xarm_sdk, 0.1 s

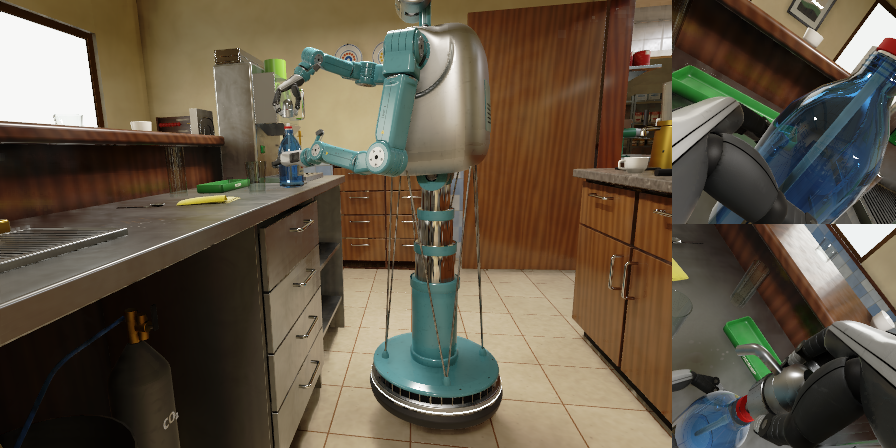R 534 65 1179, 0 0 -100, 80 59 0, 36, tips 16 21 124, 21 73 125, 4 71 125. L 534 75 991, 55 -80 -25, -82 -57 0, 91, tips 15 9 124, 21 -98 126, 4 -95 125. Base. Camera -274 1358 1026, 43 -89 -18, -90 -43 -4
right.set_servo_cartesian([534.1, 65.3, 1179.4, -179.8, 0.2, 126.5])
right.set_gripper_position(316)
right.move_thumb(15.5, 21.1, 124.1)
right.move_index(20.6, 72.8, 125.3)
right.move_middle(4.2, 70.9, 125.0)
left.set_servo_cartesian([533.6, 74.7, 991.4, 179.6, -75.5, -55.1])
left.set_gripper_position(802)
left.move_thumb(14.7, 8.7, 123.8)
left.move_index(21.0, -98.3, 126.5)
left.move_middle(4.3, -95.5, 125.2)
base.move(0.0, 0.0, 0.0)

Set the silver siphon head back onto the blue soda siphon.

right.set_servo_cartesian([534.0, 71.7, 1178.4, -180.3, 0.3, 124.6])
right.set_gripper_position(186)
right.move_thumb(18.4, 53.0, 113.3)
right.move_index(19.9, 50.2, 119.1)
right.move_middle(4.8, 60.3, 121.6)
left.set_servo_cartesian([533.6, 74.3, 991.2, 180.1, -75.4, -55.6])
left.set_gripper_position(671)
left.move_thumb(15.9, -32.2, 124.8)
left.move_index(20.7, -79.5, 128.8)
left.move_middle(4.3, -85.3, 125.0)
base.move(-0.2, 0.2, 0.0)
